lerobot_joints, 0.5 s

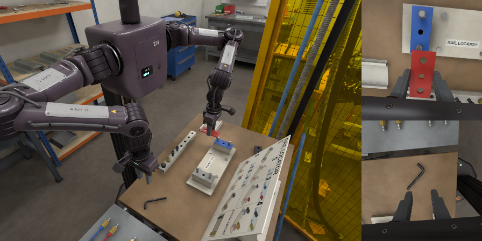R joints 109 77 -130 135 -71 -12 54, 301 -284 158, 0 1 -100, -100 -1 0, 32. L joints 86 38 -108 115 -73 -12 167, 373 130 123, 0 1 -100, 2 -100 -1, 39. Torso joints 868. Base. Camera 658 -590 772, -43 67 -61, 84 54 0
{"right_j1.pos": 109.4, "right_j2.pos": 77.2, "right_j3.pos": -130.2, "right_j4.pos": 135.1, "right_j5.pos": -71.2, "right_j6.pos": -11.7, "right_j7.pos": 53.6, "right_grip.pos": 29, "left_j1.pos": 85.7, "left_j2.pos": 38.2, "left_j3.pos": -107.9, "left_j4.pos": 115.4, "left_j5.pos": -72.9, "left_j6.pos": -12.0, "left_j7.pos": 167.0, "left_grip.pos": 36, "t1.pos": 867.8, "forward.pos": 0.0, "left.pos": 0.0, "turn_left.pos": 0.0}

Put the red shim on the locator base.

{"right_j1.pos": 109.3, "right_j2.pos": 77.3, "right_j3.pos": -130.3, "right_j4.pos": 135.2, "right_j5.pos": -71.0, "right_j6.pos": -11.8, "right_j7.pos": 53.5, "right_grip.pos": 29, "left_j1.pos": 84.5, "left_j2.pos": 15.4, "left_j3.pos": -104.7, "left_j4.pos": 96.2, "left_j5.pos": -74.6, "left_j6.pos": -7.4, "left_j7.pos": 171.5, "left_grip.pos": 27, "t1.pos": 868.6, "forward.pos": -0.1, "left.pos": -0.2, "turn_left.pos": 0.0}
